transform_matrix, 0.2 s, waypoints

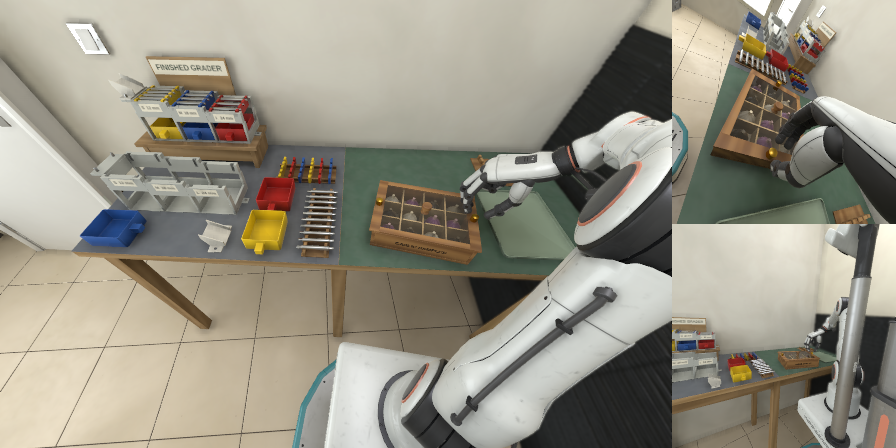R 544 -153 109, 2 7 -100, 34 94 8, 32, tips 21 40 177, 34 93 178, 9 93 178, -14 57 94, -30 55 85. Base. Camera 17 168 614, 63 10 -77, 16 -99 0
matrix: -0.939 0.344 0.025 0.544 0.345 0.936 0.075 -0.153 0.002 0.079 -0.997 0.109; gripper: 0.032; thumb: 0.021 0.040 0.177; index: 0.034 0.093 0.178; middle: 0.009 0.093 0.178; ring: -0.014 0.057 0.094; little: -0.030 0.055 0.085
base: 0.000 0.000 0.000

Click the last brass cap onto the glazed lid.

matrix: -0.941 0.338 0.025 0.540 0.339 0.938 0.077 -0.151 0.002 0.081 -0.997 0.099; middle: 0.009 0.093 0.177; little: -0.029 0.055 0.085
